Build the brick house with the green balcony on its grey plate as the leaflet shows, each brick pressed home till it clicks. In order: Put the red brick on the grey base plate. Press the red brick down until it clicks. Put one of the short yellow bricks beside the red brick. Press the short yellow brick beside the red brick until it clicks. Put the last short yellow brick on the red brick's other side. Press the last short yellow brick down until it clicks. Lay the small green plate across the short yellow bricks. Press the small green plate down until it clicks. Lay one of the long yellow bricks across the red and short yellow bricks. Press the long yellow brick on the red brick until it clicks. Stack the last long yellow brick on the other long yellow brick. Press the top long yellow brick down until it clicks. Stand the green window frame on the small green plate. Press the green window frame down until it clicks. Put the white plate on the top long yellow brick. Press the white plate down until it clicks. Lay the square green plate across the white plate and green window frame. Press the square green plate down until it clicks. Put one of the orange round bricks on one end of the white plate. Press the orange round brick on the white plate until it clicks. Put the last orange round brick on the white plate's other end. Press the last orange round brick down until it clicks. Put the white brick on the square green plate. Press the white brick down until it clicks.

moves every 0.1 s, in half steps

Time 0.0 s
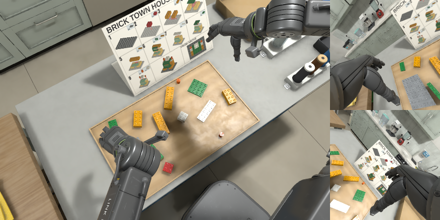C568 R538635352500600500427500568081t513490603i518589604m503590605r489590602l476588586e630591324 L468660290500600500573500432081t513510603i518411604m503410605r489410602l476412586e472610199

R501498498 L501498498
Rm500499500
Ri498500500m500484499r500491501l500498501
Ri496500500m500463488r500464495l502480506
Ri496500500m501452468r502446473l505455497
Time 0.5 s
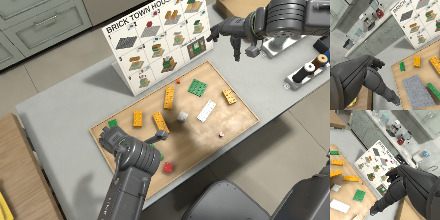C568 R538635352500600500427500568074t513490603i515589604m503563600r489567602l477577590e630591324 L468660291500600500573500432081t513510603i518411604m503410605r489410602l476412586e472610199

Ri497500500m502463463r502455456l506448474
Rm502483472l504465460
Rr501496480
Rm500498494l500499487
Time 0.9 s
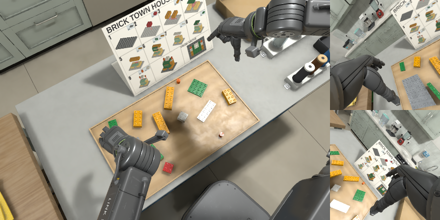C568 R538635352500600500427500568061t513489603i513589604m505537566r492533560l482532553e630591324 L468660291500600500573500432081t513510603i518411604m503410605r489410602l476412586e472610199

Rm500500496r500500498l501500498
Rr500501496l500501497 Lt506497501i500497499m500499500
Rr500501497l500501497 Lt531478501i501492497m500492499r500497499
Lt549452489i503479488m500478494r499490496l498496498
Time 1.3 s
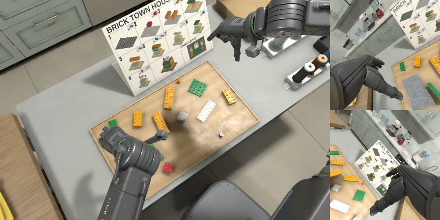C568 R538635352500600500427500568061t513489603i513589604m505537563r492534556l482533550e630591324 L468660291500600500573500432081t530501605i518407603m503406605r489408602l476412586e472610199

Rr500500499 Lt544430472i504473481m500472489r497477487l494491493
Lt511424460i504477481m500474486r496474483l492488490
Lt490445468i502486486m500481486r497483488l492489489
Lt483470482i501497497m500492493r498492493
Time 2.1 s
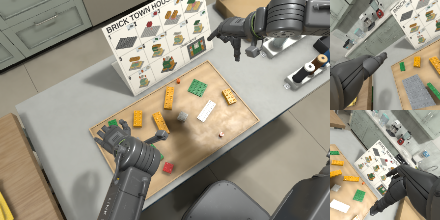C568 R538635352500600500427500568061t513489603i513589604m505537563r492534556l482533550e630591324 L468660291500600500573500432009t548421570i517401599m503399602r486392594l468404579e472610199

Lt475538501i497555507m502564462r506574467l513564482
Lt477531495m502530465r505545454l510547464
Lt484520494l507518467
Lt491511498i500504499m500502494
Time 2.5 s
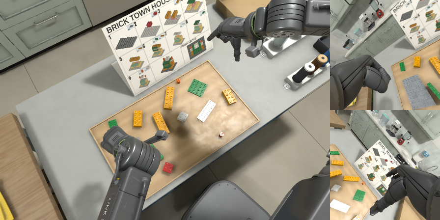C568 R538635352500600500427500568061t513489603i513589604m505537563r492534556l482533550e630591324 L468660290500600500573500432000t523459571i514455606m505463567r492466558l480468555e472610199

Lt497503498i501503499m500500496
Lt499501499i501504499l500500498 B501505500
Lt498501498m500500498 B504516500
B508532500
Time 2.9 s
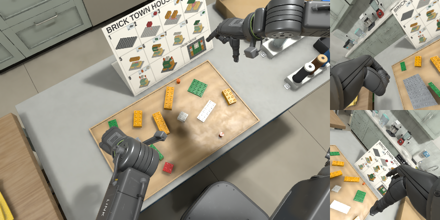C568 R536635351500600499427500568061t513489603i513589604m505537563r492534556l482533550e628591323 L466660289500600499573500432000t518463568i515459605m505463563r492466555l481468550e470610198

B511545500
B513554500
B513555500
B512550500
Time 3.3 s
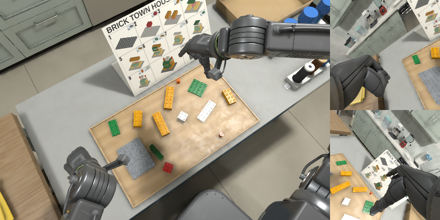C568 R514635337501600500427501568061t513489603i513589604m505537563r492534556l482533550e610590311 L445661275501600500573500432000t517463568i515460605m505463562r492466555l481468550e452610186

B510540500
L512496504 B506525500
B502510500
hold
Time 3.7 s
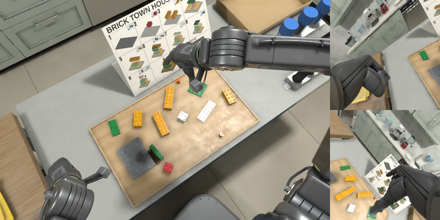C568 R507635332501600500427501568061t513489603i513589604m505537563r492534556l482533550e601591304 L438661270500600500573500432000t517463568i515460605m505463562r492466555l481468550e442610180

R510500503
hold
hold
hold
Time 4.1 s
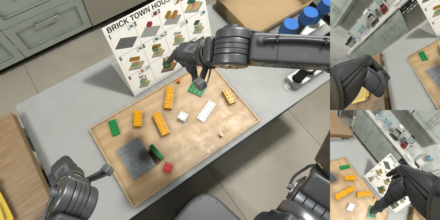C568 R508635333500600500427501568061t513489603i513589604m505537563r492534556l482533550e601591304 L439660271500600500573500432000t517463568i515460605m505463562r492466555l481468550e442610180

hold
hold
hold
hold
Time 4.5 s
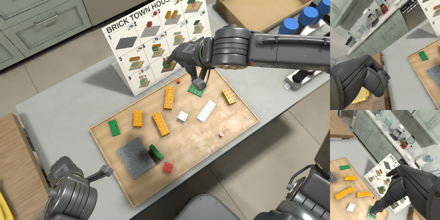C568 R508635333500600500427500568061t513489603i513589604m505537563r492534556l482533550e601591304 L439660271500600500573500432000t517463568i515460605m505463562r492466555l481468550e442610180

hold
hold
R503498500
R516496509500502500500
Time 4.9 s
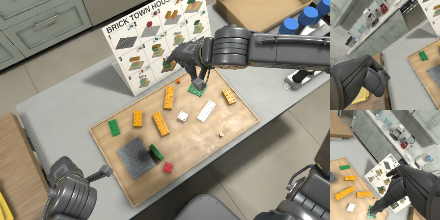C568 R508635333500600500427501568061t513489603i513589604m505537563r492534556l482533550e601591304 L438660271500600500573500432000t517463568i515460605m505463562r492466555l481468550e442610180

R533494522500504503500e524506498
R557494540499508504500e544512495
R581496555498510506500e563522492
R604500568496512509500e580534493
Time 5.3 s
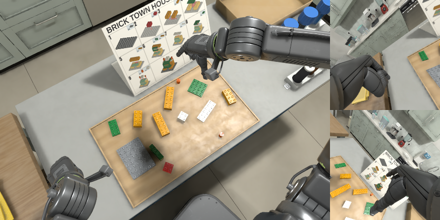C568 R517634339498600499430499571061t513489603i513589604m505537563r492534556l482533550e607592304 L438660271500600500573500432000t517463568i515460605m505463562r492466555l481468550e442610180

R622512574494512511500e593550492
R632528571490510513500e602566494
R632552564487504518500e602588496
R619576551483498520500e596608502
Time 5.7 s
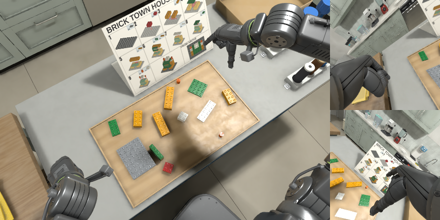C568 R537639351489599494433497574061t513489603i513589604m505537563r492534556l482533550e623602303 L439660271500600500573500432000t517463568i515460605m505463562r492466555l481468550e442610180

R594602535479488522500e583628509
R556622512478478523500e560642520
R507636488476466525500e531650533
R455638459480452527500e502654544
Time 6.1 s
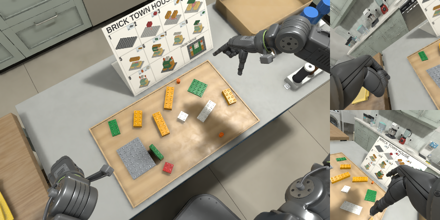C568 R545658353477595479425497566061t513489603i513589604m505537563r492534556l482533550e634623305 L439660271500600500573500432000t517463568i515460605m505463562r492466555l481468550e442610180

R407630431482440527500
R367612404491428526500e434634565 Le500500503
R340590381498420523500e405614571
R328566362507414520500e379586572
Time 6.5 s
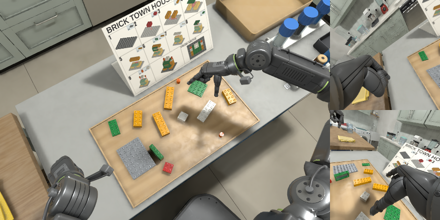C568 R525676338475590464407488534061t513489603i513589604m505537563r492534556l482533550e627645314 L439660271500600500573500432000t517463568i515460605m505463562r492466555l481468550e442610180

R330548346518410516500e364552568
R344534341526410512500e353514563
R367524344534412508500e353484553
R392520357539416504500e357466541
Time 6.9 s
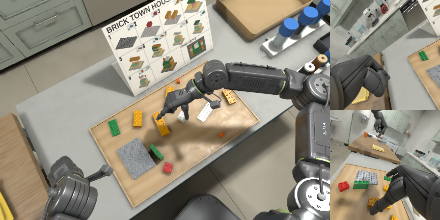C568 R501682314487593467403481484061t513489603i513589604m505537563r492534556l482533550e606651324 L439661271500600500573500432000t517463568i515460605m505463562r492466555l481468550e442610180

R418520376542424501500e371450529
R439520397544432498500e384440518 Le499502502
R459520422541442495500e404436508
R473518442538452496500e417436501
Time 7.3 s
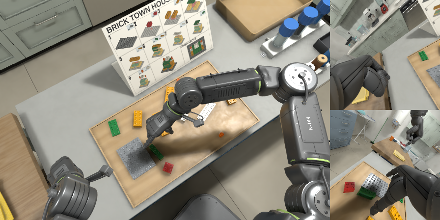C568 R492686299497599486416490446061t513489603i513589604m505537563r492534556l482533550e587643328 L438660271500600500573500432000t517463568i515460605m505463562r492466555l481468550e442610180

R483514462531462495500e435444497
R491510476525472496500e454458495
R495506486517482498500e468474496
R500502493
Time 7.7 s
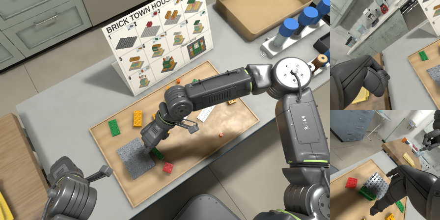C568 R490688296500600499426499433061t513489603i513589604m505537563r492534556l482533550e578635327 L438660271500600500573500432000t517463568i515460605m505463562r492466555l481468550e442610179

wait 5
R502498497
hold
hold
hold
R502518497t500503501i500497501 L506500485503512500500
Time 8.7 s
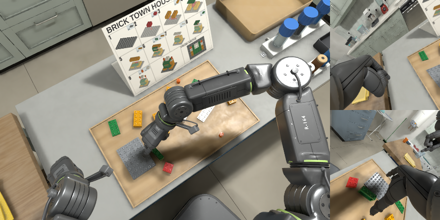C568 R490688296500600500426500433061t513489603i513589604m505537563r492534556l482533550e578634327 L439660271500600500573500432000t517463568i515460605m505463562r492466555l481468550e442610179

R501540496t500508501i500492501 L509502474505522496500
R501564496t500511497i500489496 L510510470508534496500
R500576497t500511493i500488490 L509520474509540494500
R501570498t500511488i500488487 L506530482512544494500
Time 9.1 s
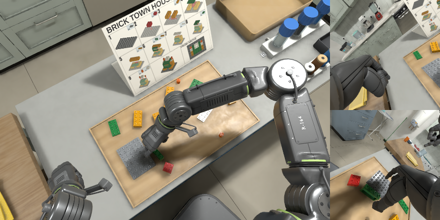C568 R490695295500600500426500433043t513501602i513576601m505537563r492534556l482533550e577638327 L440662267502600503563501422000t517463568i515460605m505463562r492466555l481468550e440614172

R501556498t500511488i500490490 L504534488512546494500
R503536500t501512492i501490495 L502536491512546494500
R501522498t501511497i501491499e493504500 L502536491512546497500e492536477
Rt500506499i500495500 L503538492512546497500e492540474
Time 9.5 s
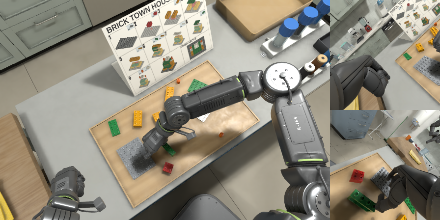C568 R490703295500600500426500433023t514514591i514563591m505537563r492534556l482533550e576642328 L440668266507599508541505409000t517463568i515460605m505463562r492466555l481468550e438621166

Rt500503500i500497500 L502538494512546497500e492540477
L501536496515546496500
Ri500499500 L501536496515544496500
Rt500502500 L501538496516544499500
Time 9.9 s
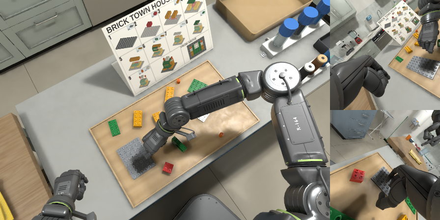C568 R490704295500600500426500433019t514517591i514560592m505537563r492534556l482533550e576641327 L441674265511599513517511402000t517463568i515460605m505463562r492466555l481468550e437627162

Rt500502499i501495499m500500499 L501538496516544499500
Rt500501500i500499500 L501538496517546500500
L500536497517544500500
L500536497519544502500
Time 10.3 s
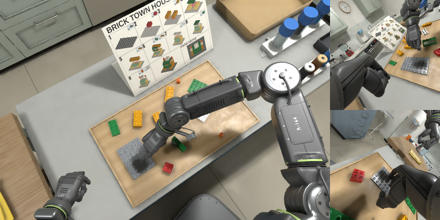C568 R490704295500600500426500433016t514519591i514558591m505537562r492534556l482533550e576641327 L440680265515597518493519402000t517463568i515460605m505463562r492466555l481468550e436636161

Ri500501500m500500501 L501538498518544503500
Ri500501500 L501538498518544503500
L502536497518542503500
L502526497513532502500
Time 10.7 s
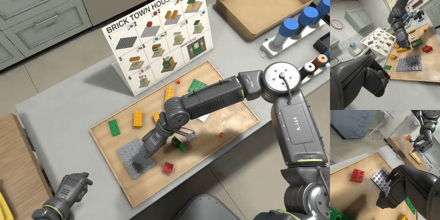C568 R490704295500600500426500433017t514519591i514560591m505537563r492534556l482533550e576641327 L440686265519595523470528409000t517463568i515460605m505463562r492466555l481468550e435644162

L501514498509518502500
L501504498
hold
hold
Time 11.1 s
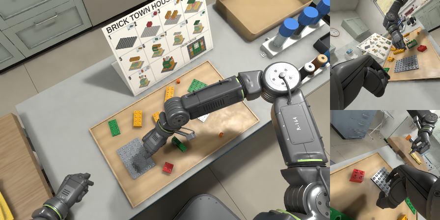C568 R490704295500600500426500433017t514519591i514560591m505537563r492534556l482533550e576641327 L440688265520595525463531412000t517463568i515460605m505463562r492466555l481468550e435647162

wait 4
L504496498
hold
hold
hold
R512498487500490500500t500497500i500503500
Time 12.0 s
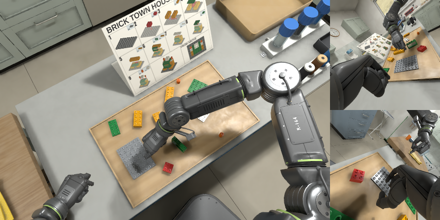C568 R490704295500600500426500433017t514519591i514560591m505537563r492534556l482533550e576641327 L441687265520595525463531412000t517463568i515460605m505463562r492466555l481468550e435647162

R522498474500480500500t499492500i499508500
R532498464500468500500
R535498459500462500500
R537498457500458500500
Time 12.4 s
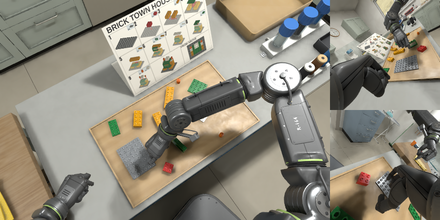C568 R494704291500600500436500423028t513512591i513567592m505537563r492534556l482533550e577642328 L441687265520595525463531412000t517463568i515460605m505463562r492466555l481468550e435647162

R535498456500456500500
R535504456500456500500
R533512459500458500500e486506499
R525522469500466500500e484512498 Le499496504
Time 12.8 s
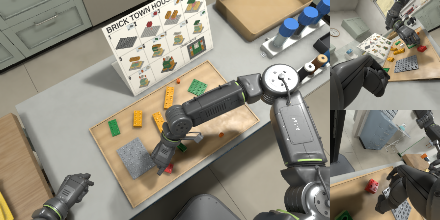C568 R499704284500600500456500410029t513511591i513568591m505537563r492534556l482533550e576644328 L441687265520595525463531412000t517463568i515460605m505463562r492466555l481468550e435647162

R516528482501476498500
R509528492501486498500
R505522496
hold
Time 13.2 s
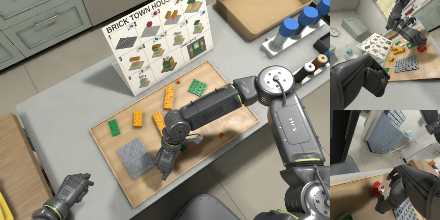C568 R501708282500600501466501406029t513511591i513568591m505537563r492534556l482533550e574646327 L441687265520595525463531412000t517463568i515460605m505463562r492466555l481468550e435646162

hold
hold
hold
R500510497
R498522496497500500500
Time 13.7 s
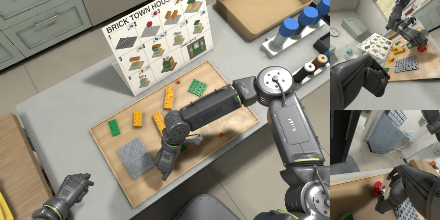C568 R501709282500600501466501406029t513511591i513568591m505537563r492534556l482533550e574646327 L441687265520595525463531412000t517463568i515460605m505463562r492466555l481468550e435646162

R498532496
R500536497t500503500i500497500
R501528498t501506500i501495500
R503522500
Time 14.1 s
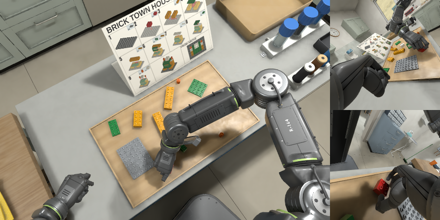C568 R500714282500600499466500406027t513512591i513566592m505537563r492534556l482533550e573649327 L441687265520595525463531412000t517463568i515460605m505463562r492466555l481468550e435646162

Ri501495500
Ri500495500
Ri500495500
Rt499496500i500495500
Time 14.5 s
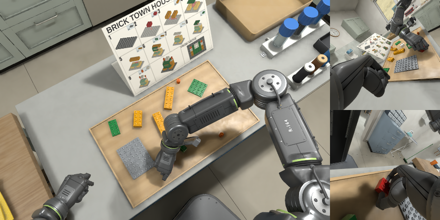C568 R500716282500600499466500406019t514517591i514560592m505537563r492534556l482533550e573650327 L441687265520595525463531412000t517463568i515460605m505463562r492466555l481468550e435646162

Rt500499499i500499499m500500499
R501498498t500503499i500497499m500500498r500500498l500500499
R500486500500502500500t501507498i501495497m500500497l501500498
R496474502500504500500i501494498r500500497
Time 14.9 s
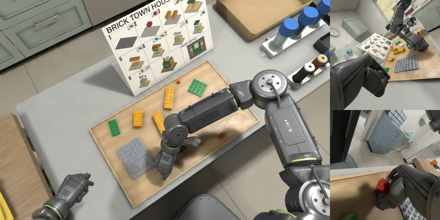C568 R500716282500600499466500406018t513517590i514558591m505537561r492534554l482533549e573650327 L441687265520595525463531412000t517463568i515460605m505463562r492466555l481468550e435646162

R478464509500516500500t501507498i502492497m500500497l501501498e496474502
R461462516500530500500r500500498l501500498e486476499
R443466523500542500500i501491497m500500497r500500498e477474498
R434470528500548500500r500500498l500500498
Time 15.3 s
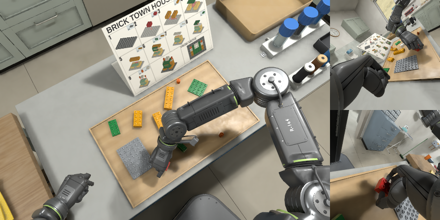C568 R495710284500600499454500411017t514518590i515558591m505537558r492534552l483533547e571646327 L441687265520595525463531412000t517463568i515460605m505463562r492466555l481468550e435646162

R430478530502548501500i501491497m500500497r500500498l500500498
R428480533502548501500
R428486533502548501500t499506498m500500498r500500498l500500498
R429490532500548503500m500500498r500501498
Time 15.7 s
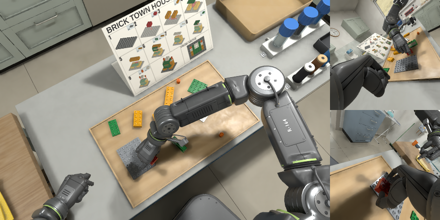C568 R484707289501600500433500426017t514519591i515558591m505537555r492533550l482533545e566643326 L441687265520595525463531412000t517463568i515460605m505463562r492466555l481468550e435646162

R438502526500544503500
R452516521500538503500e467492491
R469522515500526500500
R484522508m500501499r499501499l500501499
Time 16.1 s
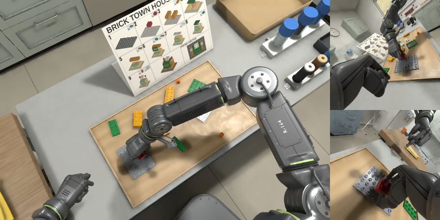C568 R475709293500600500418500442016t514519591i515558592m505537554r492534548l482533544e561642325 L441687265520595525463531412000t517463568i515460605m505463562r492466555l481468550e435646162

R495516504
R500512500
hold
R503504500502500501500
